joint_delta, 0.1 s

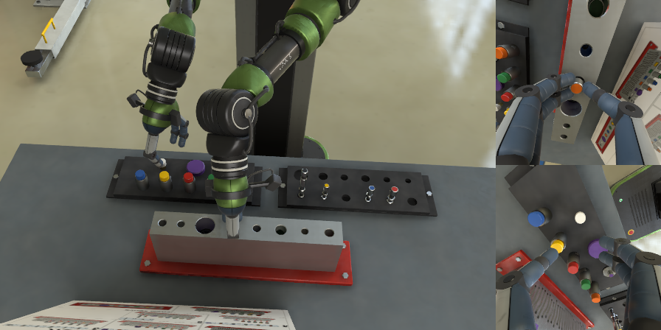R joints -4 -14 107 -21 -58 -147, 437 -232 105, 0 0 -100, -91 41 0, 55, tips 0 -36 146, 12 35 147, -12 35 147. L joints -31 34 52 -27 -58 -133, 637 -69 141, -5 -1 -100, 99 13 -5, 9, tips 0 14 145, 12 -12 146, -12 -12 147. Torso joints 762. Base. Camera 1093 -9 861, -64 -4 -77, -7 100 0

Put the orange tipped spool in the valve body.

R500500500500500500501t500500500i500500500m500500500 L500500499500500500503t500503500i500498500m500497500 B500500500
